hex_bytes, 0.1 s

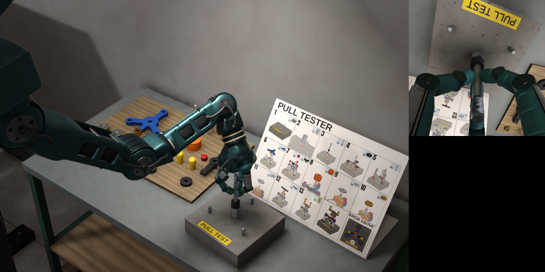R 75 1112 1214, 0 100 0, -58 -1 82, 8, tips 0 -13 150, 12 7 150, -10 6 150. Base. Camera 1271, -1 61 79, 100 1 0

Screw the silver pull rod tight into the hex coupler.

8008008008087FC5A0FFF800800800800800800800800800800800800
